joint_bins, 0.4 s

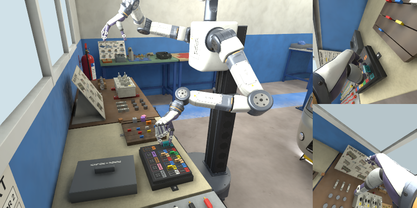R joints 99 24 -69 93 -115 99 -118, 594 -65 1261, 0 0 -100, 100 0 0, 96, tips 15 -12 123, 21 106 124, 4 106 125, -13 107 122, -28 104 102. L joints -19 45 -5 124 -5 -74 29, 402 425 859, -2 49 -87, -99 -12 -4, 11, tips 13 -30 123, 15 -66 126, 7 -45 63, -10 -43 56, -22 -42 51. Torso joints 763. Base. Camera 579 1133 1352, -17 -90 -39, -98 19 0

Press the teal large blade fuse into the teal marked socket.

128 128 128 128 128 128 128 255 128 128 128 128 128 128 128 128 128 128 128 128 128 128 128 129 128 128 128 129 127 127 0 128 128 128 128 128 128 128 128 128 128 128 128 128 128 128 128 128 128 128
